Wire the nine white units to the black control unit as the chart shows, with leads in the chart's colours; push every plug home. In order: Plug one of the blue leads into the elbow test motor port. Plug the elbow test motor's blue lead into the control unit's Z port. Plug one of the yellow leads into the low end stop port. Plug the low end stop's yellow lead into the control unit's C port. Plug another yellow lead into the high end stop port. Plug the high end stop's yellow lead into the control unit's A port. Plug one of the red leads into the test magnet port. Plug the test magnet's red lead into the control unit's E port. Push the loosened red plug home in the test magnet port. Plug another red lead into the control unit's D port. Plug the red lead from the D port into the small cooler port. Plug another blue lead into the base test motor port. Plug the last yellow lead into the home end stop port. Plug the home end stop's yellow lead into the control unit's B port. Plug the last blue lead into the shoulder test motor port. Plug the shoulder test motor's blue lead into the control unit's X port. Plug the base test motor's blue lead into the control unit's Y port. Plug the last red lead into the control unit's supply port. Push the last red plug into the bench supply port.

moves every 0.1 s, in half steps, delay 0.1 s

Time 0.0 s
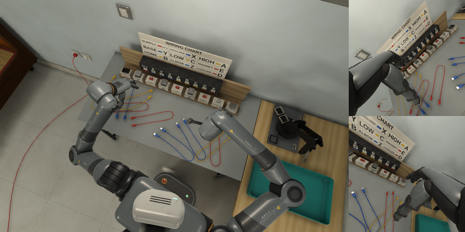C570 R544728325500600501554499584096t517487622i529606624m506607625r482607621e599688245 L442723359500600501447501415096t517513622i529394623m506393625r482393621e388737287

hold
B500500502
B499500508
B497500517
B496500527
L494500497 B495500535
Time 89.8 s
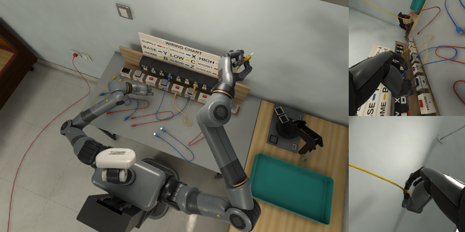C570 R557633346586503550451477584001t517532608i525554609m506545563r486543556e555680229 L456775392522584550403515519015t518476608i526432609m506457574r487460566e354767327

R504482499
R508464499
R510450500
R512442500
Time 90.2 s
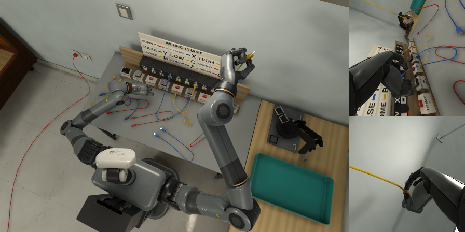C570 R558627346586503550452477584001t517532608i525554609m506545563r486543556e553677231 L456775391522584550403515519015t518476608i526432609m506457574r487460566e354767327

R512440500t503510496i499490493
R514442500t503512495i499488492e482482521
R512446500t503514494i499487490
R510460500t503515493i499485489
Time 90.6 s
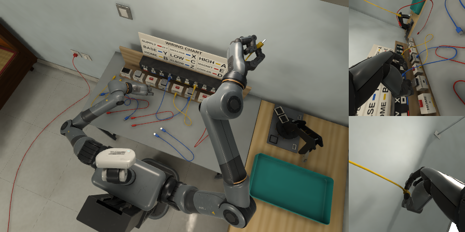C570 R561615346586503551451477584001t517532608i525554609m506545563r486543556e548673235 L456775391522584550403515519015t518476608i526432609m506457574r487460566e354767327

R506474499t504517492i499484488
Rt504518491i499483487
R502496498
hold
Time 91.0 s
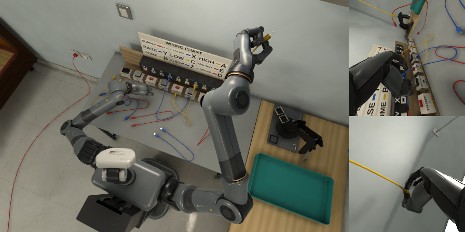C570 R562610346586503551451477584001t517532608i525554609m506545563r486543556e547671236 L456775392522584550403515519015t518476608i526432609m506457574r487460566e354767327

hold
hold
hold
hold
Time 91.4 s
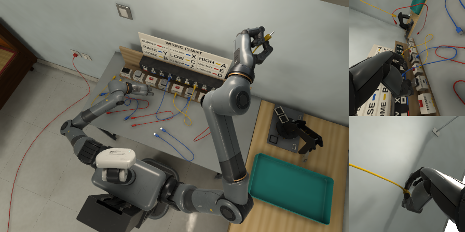C570 R562610346586503550451477584001t517532608i525554609m506545563r486543556e547671236 L456775392522584550403515519015t518476608i526432609m506457574r487460566e354767327

hold
hold
hold
hold
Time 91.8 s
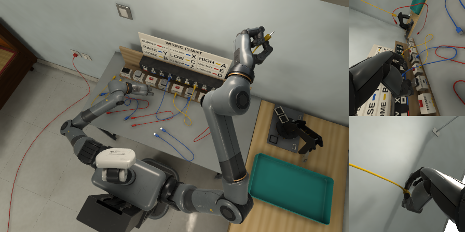C570 R562610346586503550451477584001t517532608i525554609m506545563r486543556e547671236 L456775392522584550403515519015t518476608i526432609m506457574r487460566e354767327

hold
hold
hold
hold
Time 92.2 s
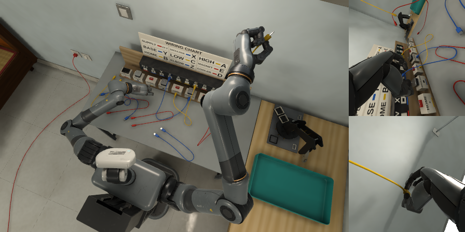C570 R562610346586503550451477584001t517532608i525554609m506545563r486543556e547671236 L456775392522584550403515519015t518476608i526432609m506457574r487460566e354767327

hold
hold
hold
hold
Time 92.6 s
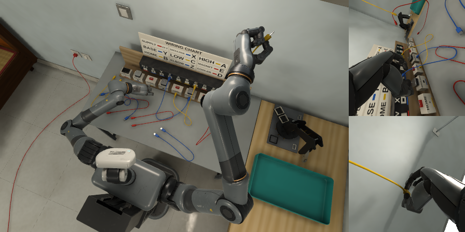C570 R562610346586503550451477584001t517532608i525554609m506545563r486543556e547671236 L456775392522584550403515519015t518476608i526432609m506457574r487460566e354767327

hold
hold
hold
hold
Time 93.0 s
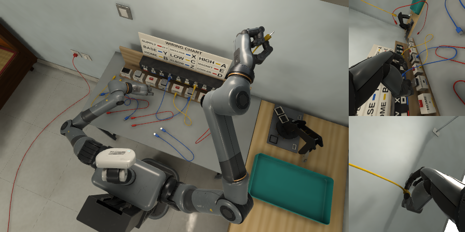C570 R562610346586503550451477584001t517532608i525554609m506545563r486543556e547671236 L456775392522584550403515519015t518476608i526432609m506457574r487460566e354767327

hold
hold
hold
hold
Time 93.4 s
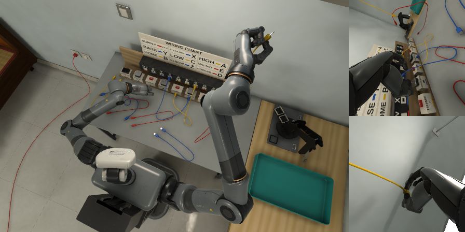C570 R562610346586503550451477584001t517532608i525554609m506545563r486543556e547671236 L456775392522584550403515519015t518476608i526432609m506457574r487460566e354767327

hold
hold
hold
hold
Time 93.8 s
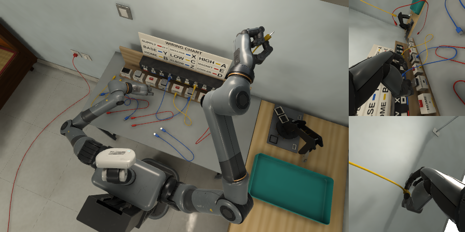C570 R562610346586503550451477584001t517532608i525554609m506545563r486543556e547671236 L456775392522584550403515519015t518476608i526432609m506457574r487460566e354767327

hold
R498512500
R496528501
R493554503
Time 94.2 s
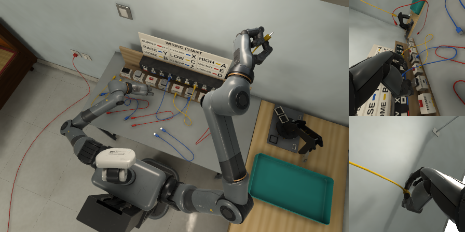C570 R562611346586503551451477584001t517532608i525554609m506545563r486543556e547672236 L456775392522584550403515519015t518476608i526432609m506457574r487460566e354767327

R489574506
R487588506t503516493i499485489
R486594508t503518491i499483487
R486596508
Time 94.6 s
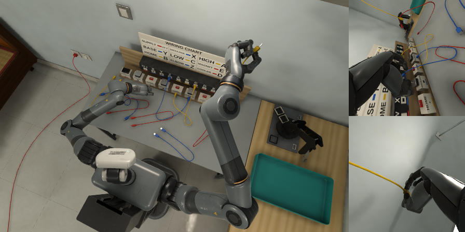C570 R559628347586502551451477584001t517532608i525554609m506545563r486543556e555679230 L456775391522584550403515519015t518476608i526432609m506457574r487460566e354767327

R484594507
R484594507
R487594506
R487590506
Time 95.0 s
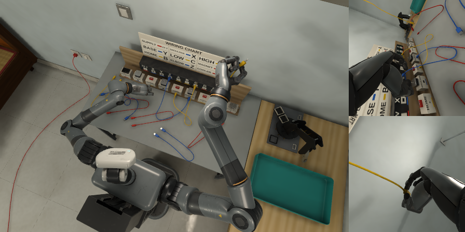C570 R556649349586502551451477584001t517532608i525554609m506545563r486543556e560685227 L456775392522584550403515519015t518476608i526432609m506457574r487460566e354767327

R491584505
R508570499
R524556490
R544548483t503516493i499485489
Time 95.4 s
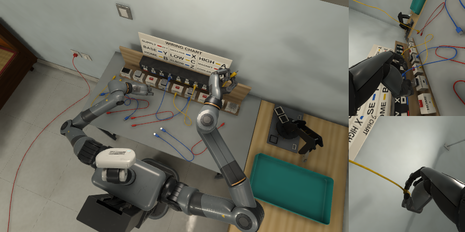C570 R556665349586502551451477584001t517532608i525554609m506545563r486543556e563692225 L456775392522584550403515519015t518476608i526432609m506457574r487460566e354767327

R557544477t502511495i499488492m500500499
R561542474t502508497i499491494
R561544474
R561542476
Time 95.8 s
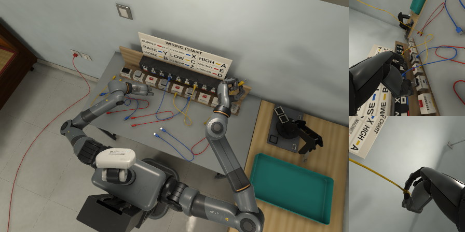C570 R568675344586503551451477584001t517532608i525554609m506545563r486543556e568705218 L456775391522584550403515519015t518476608i526432609m506457574r487460566e354767327

R561542476m500500501e504552466
R563544476
R563542475
R561540474
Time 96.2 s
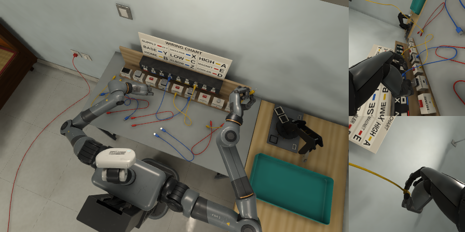C570 R581684339586503551451477584001t517532608i525554609m506545563r486543556e568716211 L456775391522584550403515519015t518476608i526432609m506457574r487460566e354767327

R561542476
R559542478
R552536479
R539528485
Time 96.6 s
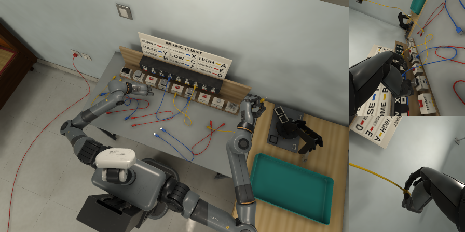C570 R594693334586503551451477584001t517532608i525554609m506545563r486543556e567726205 L456775391522584550403515519015t518476608i526432609m506457574r487460566e354767327

R524518490
R511508496
hold
hold
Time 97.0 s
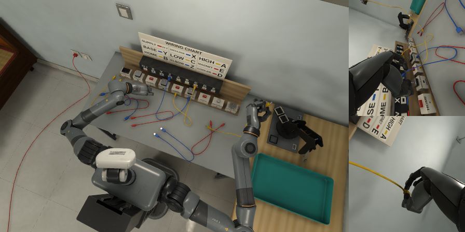C570 R599696333586503551451477584001t517532608i525554609m506545563r486543556e566728204 L456775391522584550403515519015t518476608i526432609m506457574r487460566e354767327

hold
hold
hold
hold
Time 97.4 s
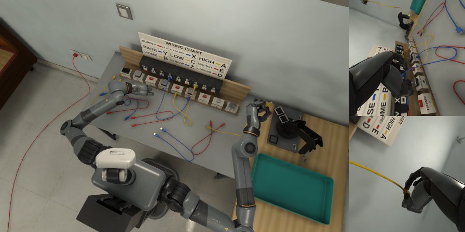C570 R599696333586503550451477584001t517532608i525554609m506545563r486543556e566728204 L456775391522584550403515519015t518476608i526432609m506457574r487460566e354767327

R494488501500496500500
R487476504500490500500
R476456508500482500500
R466438510500474500500
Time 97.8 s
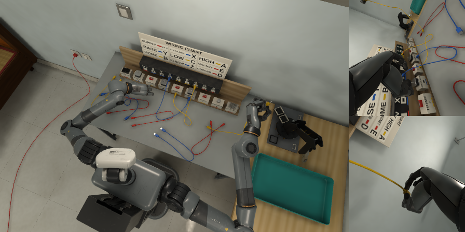C570 R597693333584503555447477582001t517532608i525554609m506545563r486543556e566725204 L456775392522584550403515519015t518476608i526432609m506457574r487460566e354767327

R461428512500468500500
R459424511500468500500
R466432510500472500500
R470444509500476500500
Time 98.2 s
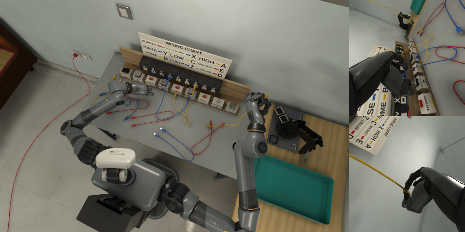C570 R588678336569503572430477568001t517532608i525554609m506545563r486543556e564713204 L456775391522584550403515519015t518476608i526432609m506457574r487460566e354767327

R477450504502480500500
R488456490502484500500
R503466474500488500500e504514501
R515478458500492500500
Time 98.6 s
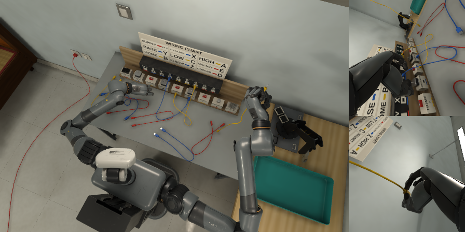C570 R584668336559502581422477558001t517532608i525554609m506545563r486543556e564711204 L456775392522584550403515519015t518476608i526432609m506457574r487460566e354767327

R525488448t502510496i499490493
R532492445t502512495i499488492
R532490445t503514494i499487490
R532490445t503515493i499485489
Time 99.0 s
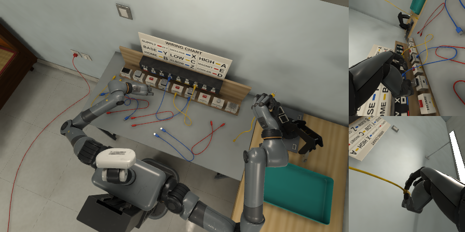C570 R590665325557502582420477556001t517532608i525554609m506545563r486543556e564718201 L456774391522584550403515519015t518476608i526432609m506457574r487460566e354767327

R532494447t503517492i499484488e495524485
R531506449t502512495i499488491e493522484
R527522452t502510496i499489493m500500499
R518554465t502508497i499491494
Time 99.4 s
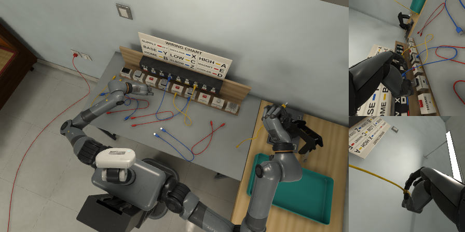C570 R597665314557502582420477556001t517532608i525554609m506545563r486543556e562724197 L456775391522584550403515519015t518476608i526432609m506457574r487460566e354768327

R505576483
R487576506e479534472
R465560524m500500501
R441538545t502510496i499490493
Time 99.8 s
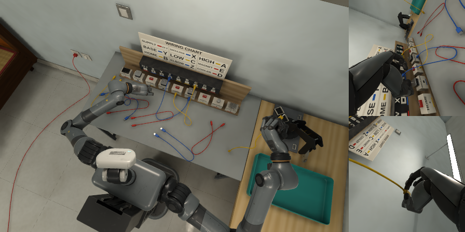C570 R597680312557502582420477556001t517532608i525554609m506545563r486543556e558732192 L456774391522584550403515519015t518476608i526432609m506457574r487460566e354767327

R425518558498500502500t502508497i499491494
R420510561t502509496i499490493e503456505
R423508558t502508497i499491494e505460507
R430508553t502510496i499490493e511470516
